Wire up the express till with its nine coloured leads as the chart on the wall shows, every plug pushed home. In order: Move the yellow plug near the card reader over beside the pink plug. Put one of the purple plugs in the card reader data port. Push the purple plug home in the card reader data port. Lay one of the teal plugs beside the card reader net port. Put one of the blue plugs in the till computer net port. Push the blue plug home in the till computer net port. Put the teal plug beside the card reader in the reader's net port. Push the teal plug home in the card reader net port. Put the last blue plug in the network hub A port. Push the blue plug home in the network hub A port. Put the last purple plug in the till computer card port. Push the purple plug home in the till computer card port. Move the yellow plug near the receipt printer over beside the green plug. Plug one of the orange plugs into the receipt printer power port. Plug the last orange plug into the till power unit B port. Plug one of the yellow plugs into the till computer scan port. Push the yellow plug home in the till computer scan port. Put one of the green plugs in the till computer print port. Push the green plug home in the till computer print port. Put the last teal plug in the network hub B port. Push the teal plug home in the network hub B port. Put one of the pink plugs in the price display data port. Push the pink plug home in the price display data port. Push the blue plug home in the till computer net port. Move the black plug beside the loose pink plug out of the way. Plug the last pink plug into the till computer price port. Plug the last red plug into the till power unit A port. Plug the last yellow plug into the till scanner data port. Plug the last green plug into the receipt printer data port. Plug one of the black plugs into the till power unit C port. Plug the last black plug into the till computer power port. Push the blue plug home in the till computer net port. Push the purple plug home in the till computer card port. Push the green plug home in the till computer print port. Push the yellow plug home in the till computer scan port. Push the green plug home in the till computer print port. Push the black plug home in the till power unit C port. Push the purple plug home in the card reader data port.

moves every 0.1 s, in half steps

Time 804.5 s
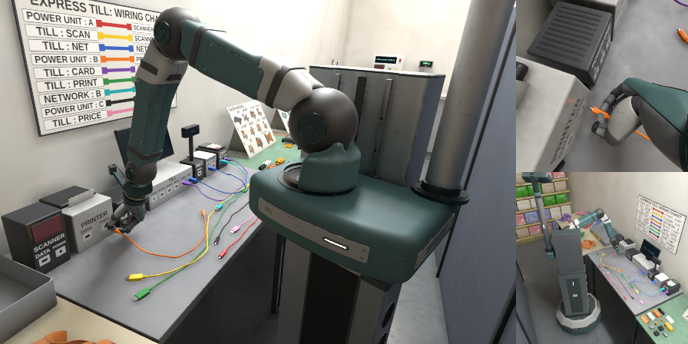C521 R402627449434569470534563570000t518536606i519556608m506546561e461494424

Rt501513493i503486490
R494500500m500500501
R487498499
R488498501
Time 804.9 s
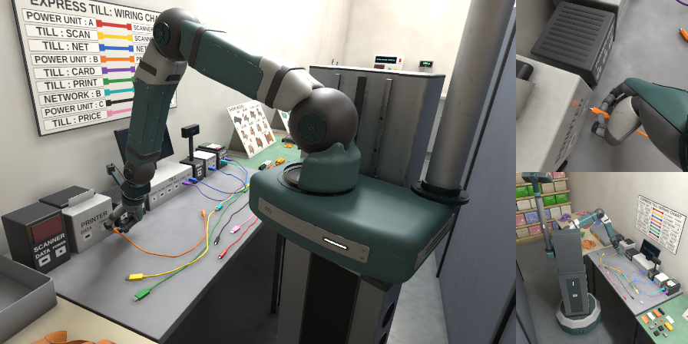C521 R400627449434569470534563570000t518536607i519556608m506546561e461494424

R490500502
R493500504
R493500504
Rt501514492i503484488m500499501
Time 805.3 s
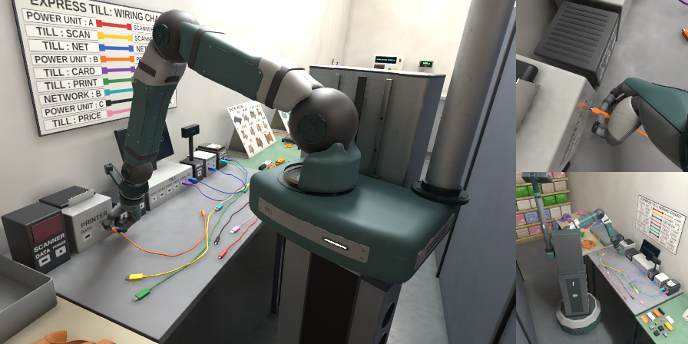C521 R399627450434569470534563570000t518536607i519556608m506546561e461495424

R496498501500500500500t502517490i504481486
Rt503520487i505479483
Rt503523485i505477481
Rt504525482i506475478
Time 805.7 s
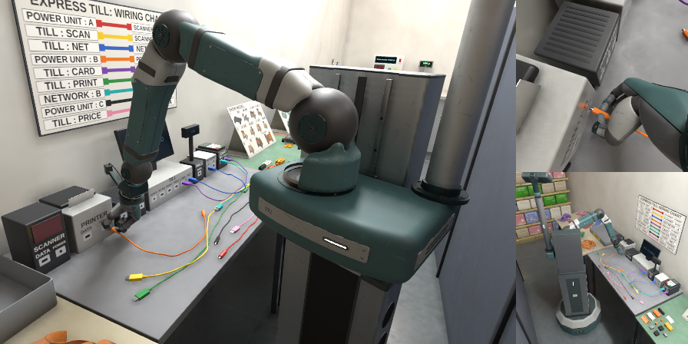C521 R399627450434569470534563570000t517536606i519556608m506545562e461495424

Rt504527480i507474475
R499498504
R500496506
R495496505
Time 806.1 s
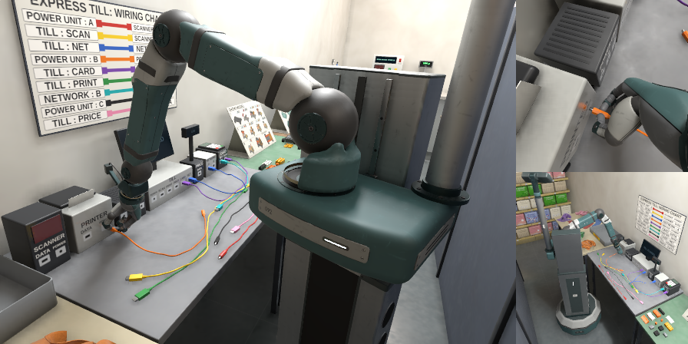C521 R399627450434569470534563570000t517536606i518556608m506545562e461495424

R493496504
R491494506
R491494506
R492496508
